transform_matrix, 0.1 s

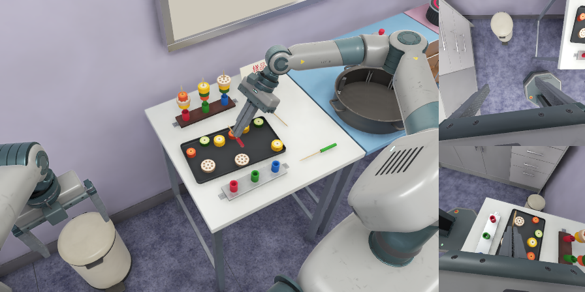R 599 -117 167, 2 56 -83, 100 -1 1, 2. L 496 415 295, 0 0 -100, 0 -100 0, 128. Base. Camera 20 338 1014, 52 -35 -78, -59 -81 -3
right matrix: 0.006 1.000 0.017 0.599 0.826 -0.015 0.563 -0.117 0.563 0.011 -0.826 0.167; gripper: 0.002
left matrix: 1.000 0.000 -0.002 0.496 0.000 -1.000 -0.002 0.415 -0.002 0.002 -1.000 0.295; gripper: 0.128
base: 0.000 0.000 0.000

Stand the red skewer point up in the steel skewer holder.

right matrix: 0.008 1.000 0.014 0.560 0.679 -0.016 0.734 -0.087 0.734 0.003 -0.679 0.164; gripper: 0.000
left matrix: 1.000 0.000 -0.002 0.496 0.000 -1.000 -0.003 0.415 -0.002 0.003 -1.000 0.295
